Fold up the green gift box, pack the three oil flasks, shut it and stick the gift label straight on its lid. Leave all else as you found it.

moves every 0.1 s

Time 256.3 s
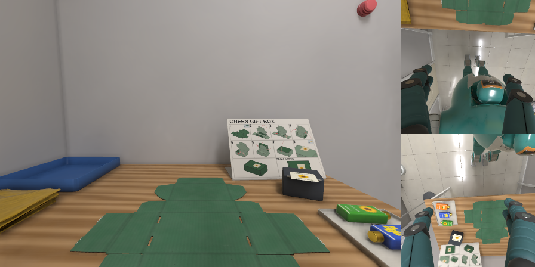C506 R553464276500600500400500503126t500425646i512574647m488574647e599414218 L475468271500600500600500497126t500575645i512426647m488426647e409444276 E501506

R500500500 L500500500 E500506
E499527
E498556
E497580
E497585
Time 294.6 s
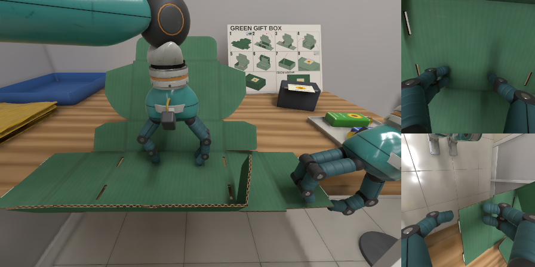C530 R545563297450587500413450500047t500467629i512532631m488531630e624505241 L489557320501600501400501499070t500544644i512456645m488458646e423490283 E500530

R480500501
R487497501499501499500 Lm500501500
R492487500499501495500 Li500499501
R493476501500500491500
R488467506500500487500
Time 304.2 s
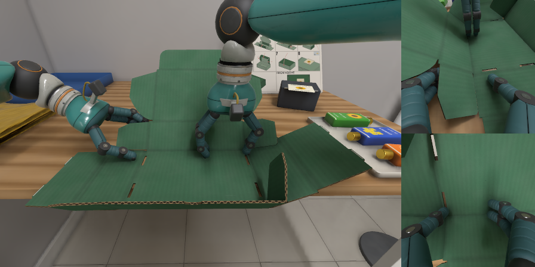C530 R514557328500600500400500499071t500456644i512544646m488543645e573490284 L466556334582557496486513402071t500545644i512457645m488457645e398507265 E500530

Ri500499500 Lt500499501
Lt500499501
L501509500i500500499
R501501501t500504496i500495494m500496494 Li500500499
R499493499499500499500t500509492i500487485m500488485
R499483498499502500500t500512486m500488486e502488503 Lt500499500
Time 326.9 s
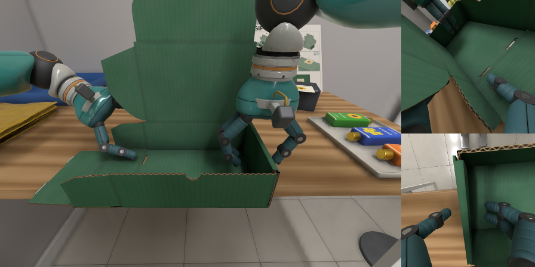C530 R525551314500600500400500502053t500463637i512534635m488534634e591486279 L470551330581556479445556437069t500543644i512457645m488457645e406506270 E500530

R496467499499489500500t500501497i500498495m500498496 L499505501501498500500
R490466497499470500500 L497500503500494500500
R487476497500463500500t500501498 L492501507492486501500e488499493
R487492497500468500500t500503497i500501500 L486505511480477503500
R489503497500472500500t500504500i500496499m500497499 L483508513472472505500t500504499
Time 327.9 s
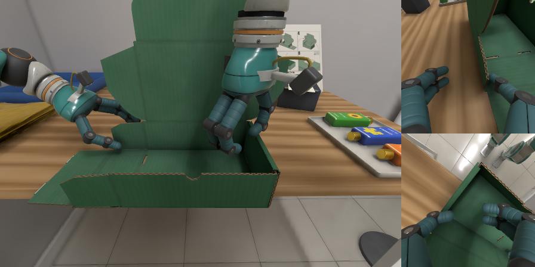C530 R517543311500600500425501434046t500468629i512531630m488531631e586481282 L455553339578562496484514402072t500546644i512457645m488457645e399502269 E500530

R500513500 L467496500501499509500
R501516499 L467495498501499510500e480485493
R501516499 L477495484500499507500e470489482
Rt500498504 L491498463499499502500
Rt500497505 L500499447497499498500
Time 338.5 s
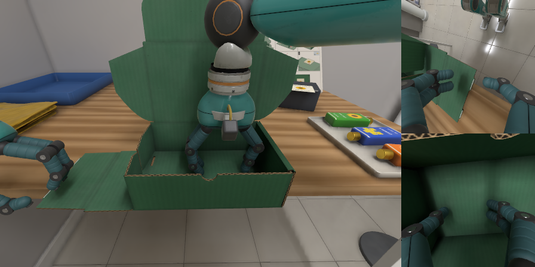C530 R510557314501600500400501501069t500455645i512541645m488541645e577490283 L439559297551586497415550481047t500533630i512469631m488468631e368492238 E500530

L517512497513514502500
Rt500498501 L523505500504505501500
L520499502
L513496501
L508487500500499504500
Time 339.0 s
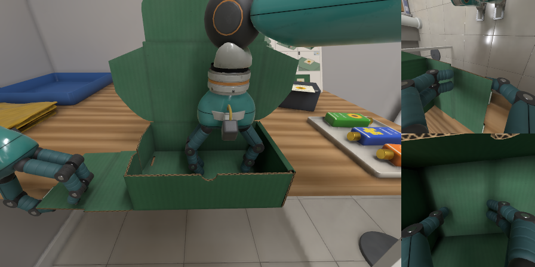C530 R510557314501600500400501501069t500455645i512541645m488541645e577490283 L448561296550587501413550499047t500533630i512469631m488468631e370495240 E500530

L508476501500500509500
Rt500499500m500500501 L513467506499500514500
Ri500500501 L520462511499500516500
L528461516499500518500t500499499
L535463518499500520500
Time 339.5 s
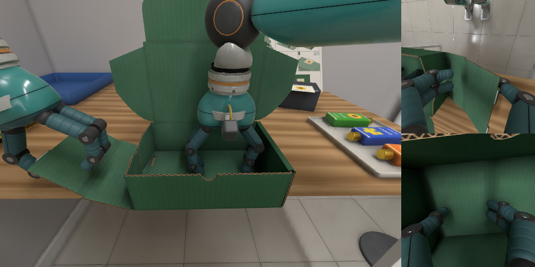C530 R510557314500600500400500501069t500455645i512541645m488541645e577490283 L456544300526596501404526498048t500534630i512469631m488468631e379488257 E500530

L541468515499500518500
L543474510499500514500
Rt500500501i500499500m500499500 L539483506499500510500
L533489504499500504500
L528490508500500486500
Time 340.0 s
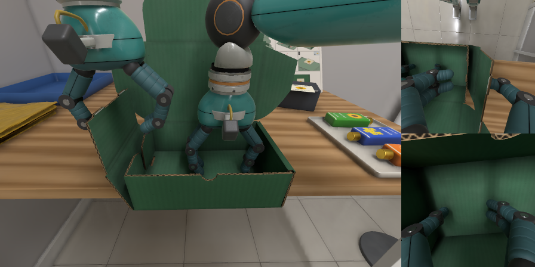C530 R510557314500600500400500501069t500455645i512541646m488541646e577490283 L475532305504600500400504498047t500533629i512469631m488468631e403483278 E500530

L526488513501500469500
L522490511501500461500t500498500
Rt500501500 L520494506502500460500
Rm500499500 L515499502502500464500
Rt500501500 L510501501501500470500e483533471
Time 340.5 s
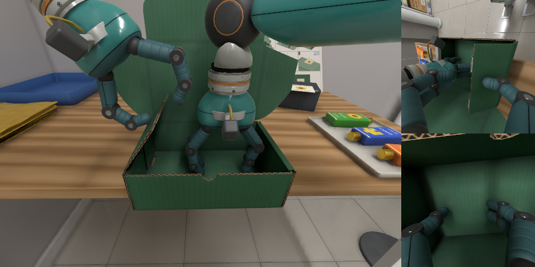C530 R510557314501600500400501501068t500455645i512540645m488540645e577490283 L489527309563578501422563499047t500532629i512469631m488468631e392498266 E500530

L505502501501500481500
L503503501501500490500
Rt500500501
Lt500501500
Rm500500499
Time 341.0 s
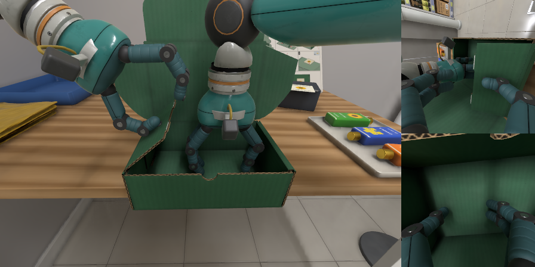C530 R510557314501600500400501501068t500455645i512540645m488540645e577490283 L490527309577564502436577499045t500531629i512469631m488468631e390505260 E500530

Rm500499500 Lt500501501
L498500500500500499500t500501501
L485496500500500495500
L469492500500500490500t500502502
L457496500500500488500
L451502499500500489500
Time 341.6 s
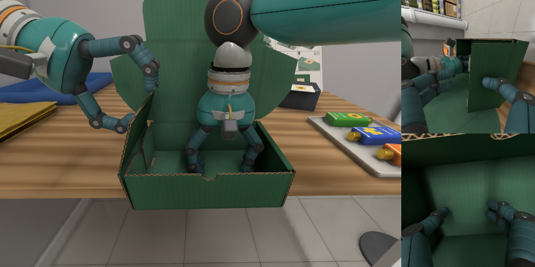C530 R510557314501600500400501501068t500455645i512541645m488540645e577490283 L479524309584555502445584499047t500533630i512469631m488468631e382507251 E500530

L447507499500500490500t500501501
L446510500500500490500
L447513501500500491500t500500499
L448517502500500493500t500499499e494505481
L452524504500500495500t500499499e497503489
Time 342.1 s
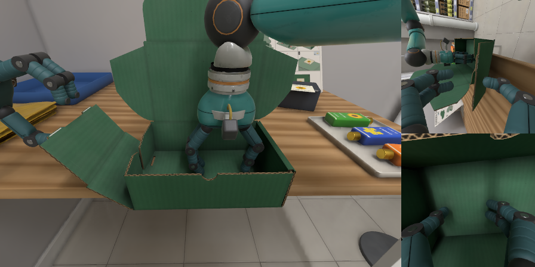C530 R510557314501600500400501501068t500455645i512541645m488540645e577490283 L450530309592539502461592499047t500533630i512469631m488468631e375511236 E500530

L456528506
L464532506500501501500
L475531507500500503500
L496523505500500505500
L513514502500500507500
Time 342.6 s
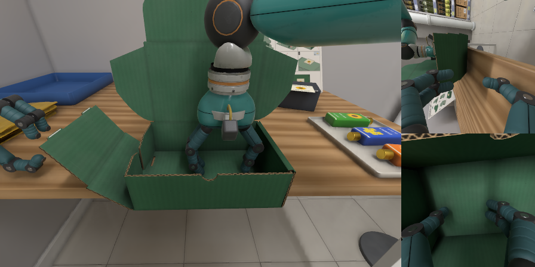C530 R510557314501600500400501501068t500455645i512541645m488539645e577490283 L434545311592540502460592499047t500533630i512469631m488468631e377513236 E500530

L514507501500500506500
L508503501
hold
Rt500501500 L501501501
hold
hold
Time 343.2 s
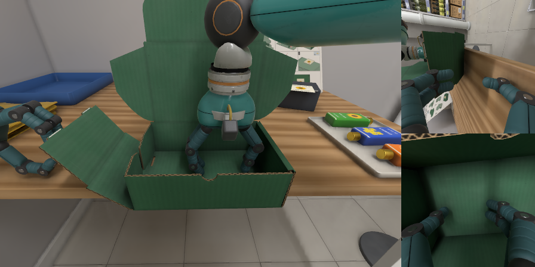C530 R510557314501600500400501501068t500455645i512541645m488540645e577490283 L438547312589545502455589499047t500533630i512469631m488468631e378514237 E500530

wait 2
Rt500500501
Rm500501500
Rt500499500 L500500501
hold
Rt500500501
L500500500
R502504499t500499500 L502499500
R503500499t500499500 L506497500
R505498498500499501500t500501500m500499500 L509495499
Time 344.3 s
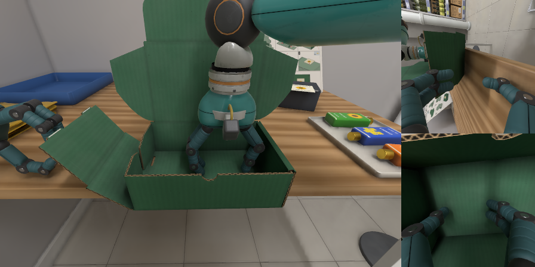C530 R510557314501600500400501501068t500455645i512541645m488540645e577490282 L440546311589545502455589499047t500533630i512469631m488468631e378514236 E500530

R506498498500498501500t500501500 L510496499500500499500
R505502498500498500500t500501499i500503500m500503500 L512497500500500498500
R503506499 L515498500500500498500
R501507500 L517497501500500498500
Rt500499499 L520496501499500497500
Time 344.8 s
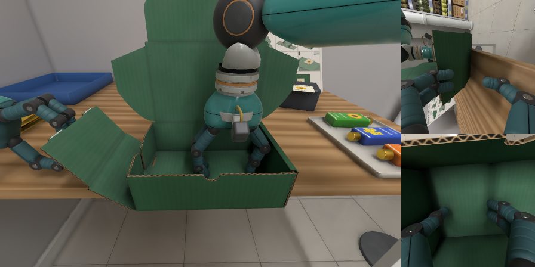C530 R512557314500600500400500499068t500456645i512541645m488542645e580490282 L447544311590543502457591500047t500533630i512469631m488468631e379515237 E500530

L526493501499500497500e504503505
Ri500503500 L534490501500500498500e505503506
Rm500503501 L545490501500500500500e510504511
Ri500504501 L556492502500500503500e514502518
Ri500505501 L553497502500500509500
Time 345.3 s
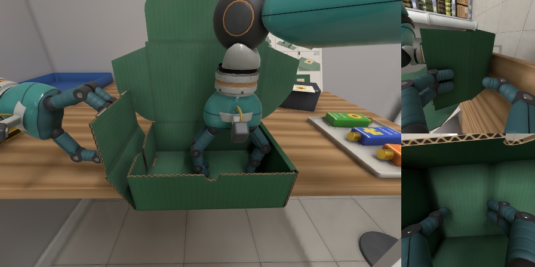C530 R512557314500600500400500499068t500456644i512541645m488541645e580490282 L468539312591542502458591499047t500533630i512469631m488468631e384517243 E500530

Rm500504501 L536503501499500514500
L520508501499500519500
Ri500505501 L512511501499500522500i500499500
Rm500505501 L509513500499500525500
Ri500506501 L507515500499500527500
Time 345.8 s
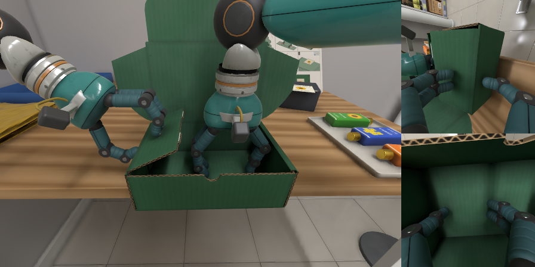C530 R512557314500600500400500499068t500456644i512542645m488541645e580490282 L480544312570571501429570499047t500533630i512469630m488468630e388508256 E500530

Rm500506501 L504516501499500527500
L501517501499500527500m500501500
L499516501500499525500
R501505500t500498500 L497515501500499523500
Ri500506500m500506500 L495516500499500521500
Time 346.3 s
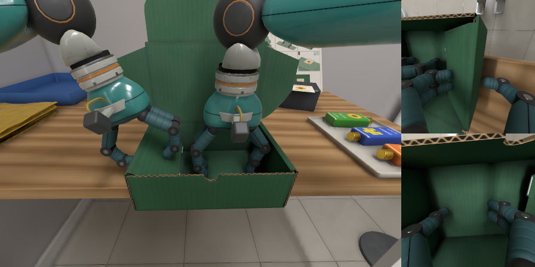C530 R512557314500600500400500499069t500457644i512543645m488542645e580490282 L479552312530595501405530498047t500532630i512468630m488468630e399500270 E500530

L494515500499500518500
L494512500499500516500
Rt500498500 L494508500499500514500i500501501
Ri500504501 L494504500500500510500
Ri500503501 L495499500500500506500
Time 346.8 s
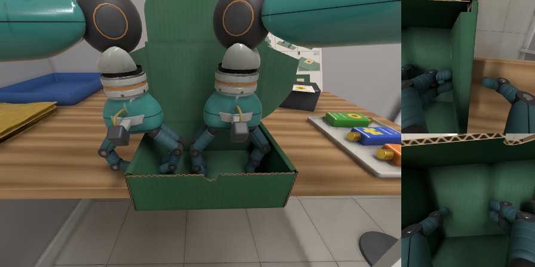C530 R512557314500600500400500499071t500456644i512544645m488545645e579490282 L475558312502600501400503498047t500533630i512468631m488468630e407497276 E500530

Rm500503501 L496495500m500502501
L496494501
Rt500498500m500501501 L496494501i500503499
Ri500502500 L497496500i500504499m500504499
Rm500501500 Li500504498m500505498
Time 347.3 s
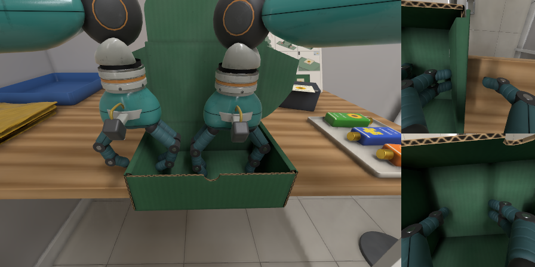C530 R512557314500600500400500499072t500456644i512544645m488545646e580490282 L474555312500600501400500498049t500532630i512466632m488466632e407495276 E500530

Rt500498500m500501500 L498499501i500505498
Rm500500501 Li500505498m500505498
Ri500501501m500499500
Lm500505498
Lt500490504i500508504m500508504
Rm500498500 Lt500486505
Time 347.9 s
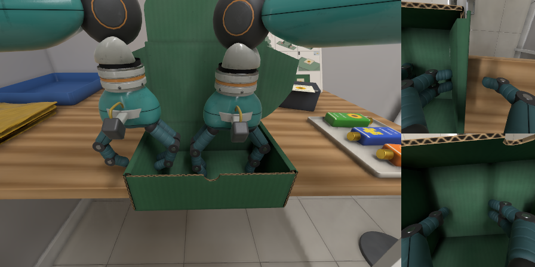C530 R512557314500600500400500499072t500456644i512544645m488545645e579490282 L474555312500600501400500498045t500530631i512468632m488468632e407495276 E500530

Ri500500501 Lt500483502i500508505m500508505
Rm500498500 Lt500476492i500509504m500509504
Lt500477490i500509504m500509504
Ri500499500 Lt500478488i500509504m500509504
Lt500479487i500509504m500509504
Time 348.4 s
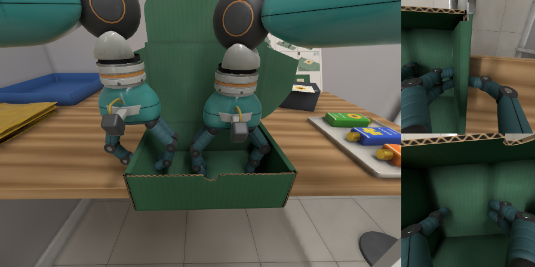C530 R512557314500600500400500499071t500456644i512544645m488543645e579490282 L474553312501600501400501498018t500506631i512470640m488470640e407495276 E500530

Lt500479486i500509504m500509504
Lt500479486i500509504m500509504
Lt500479485i500509504m500509504
Ri500499500 Lt500480485i500509504m500509504
hold
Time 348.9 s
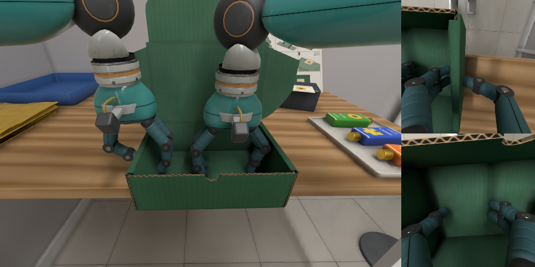C530 R512557314500600500400500499071t500455644i512544645m488543645e580490282 L473553312502600501400502498019t500496630i512460648m488460648e406495276 E500530

hold
Ri500499501 L502506500499500497500
Rt500501500 L500505500500500493500
Rm500502501 L499503500500501492500
L499501500500501493500
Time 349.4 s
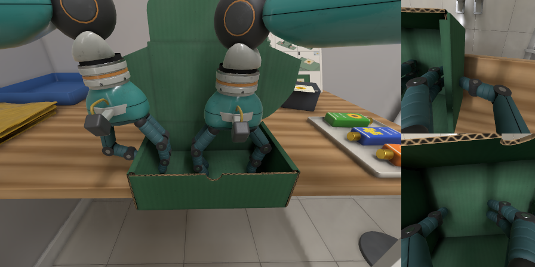C530 R512557314500600500400500499071t500454644i512543645m488542645e580490282 L473554312513599501401513498017t500492628i512457650m488457650e401496272 E500530

L499500500500500494500
Rt500502501m500503501 L498498500500500495500
L498498500500500495500
Rt500502500 L498498500500500495500t500488488i500515499
Rt500502500 L497499500500500495500t500488490i500515499m500515499
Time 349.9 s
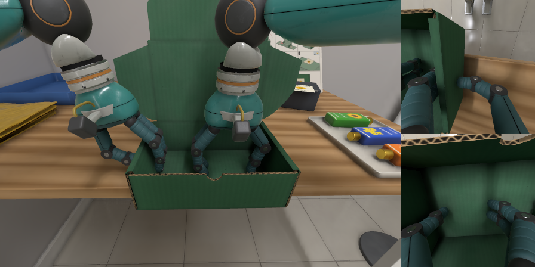C530 R512557314499600500400499499070t500455645i512543645m488542645e580490282 L472554312524597501403524498013t500490627i512460650m488460650e396498268 E500530

L497499500500500494500t500489491i500515499m500515499
Ri500500501m500504500 L497499500500500494500t500490492i500515499m500515499
L497499501500500495500t500491493i500514499m500514499
Rt500499499 L497499501500500495500t500491494i500513499m500513499
Rm500503500 L497499501500500495500
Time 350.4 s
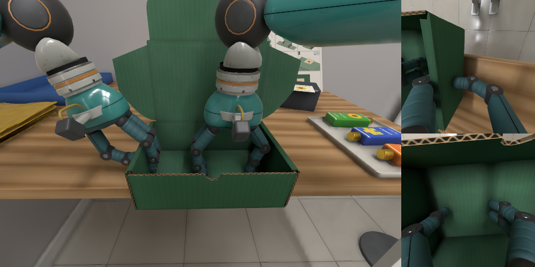C530 R512557314499600500400499499070t500457644i512544646m488545645e580490282 L470554312533594501406533498002t500486626i512466651m488466650e392500265 E500530

Ri500499500m500499500 Lt500490492
Rt500499500m500498500 L499498500500500499500
L501498500500500507500
Rm500497500 L503498500499500516500
Rt500498500i500498500 L504499500499500520500i500511499m500512499
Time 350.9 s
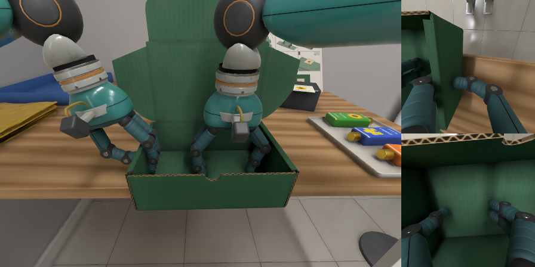C530 R512557314500600500400500499071t500456644i512543645m488544645e580490282 L470554312521598501402521498001t500485627i512466651m488466651e396498269 E500530

L505501500499500521500i500514498m500515498
Rt500500501 L504503499499500517500
L503505499499500512500
L502506499499500507500
Ri500501501 L501507499499500504500
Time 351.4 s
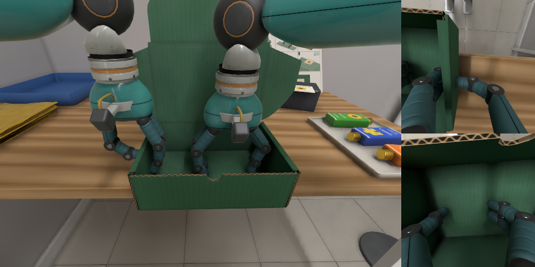C530 R512558314500600501400500499070t500455644i512542645m488543645e580490282 L471552312498600501400498498004t500487627i512465651m488465651e406494276 E500530

Rt500501500m500499501 L501507499m500516498
hold
hold
Rt500502500 L509507497500500500500t500494495i500508499m500508499
Ri500502500 L516507496500500498500t500500499i500501500m500501500
